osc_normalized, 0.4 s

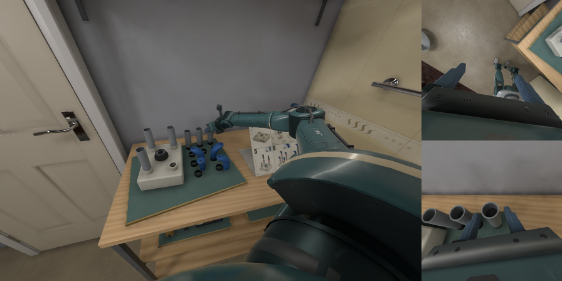R 630 -524 124, 75 -15 -64, -20 -98 -1, 53. L 435 323 496, 0 0 -100, 0 -100 0, 110. Base. Head -41 36. Camera 96 -58 550, 61 -53 -58, -66 -75 0

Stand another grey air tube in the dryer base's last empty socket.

[0.072, -0.017, -0.062, 0.000, 0.000, 0.000, 0.47, 0.000, 0.000, 0.000, 0.000, 0.000, 0.000, -1.00, 0.000, 0.000, 0.000, 0.000, 0.000]
